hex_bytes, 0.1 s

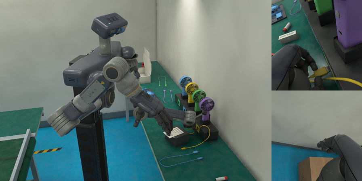R 40 492 745, 0 100 0, 96 0 -27, 96, tips 15 -12 123, 21 106 124, 4 106 125, -13 107 122, -28 104 102. L 361 1015 1477, 33 94 10, 19 4 -98, 5, tips 18 -32 107, 18 -60 109, 6 -45 62, -10 -43 56, -22 -42 51. Base. Camera 1051, -2 43 90, 100 4 0

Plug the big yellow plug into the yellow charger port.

800800800800800800000800800800800800800800800800800800800800800800800800800800800800FFF80881B80E8087E880C800800800800800800800800800800800800
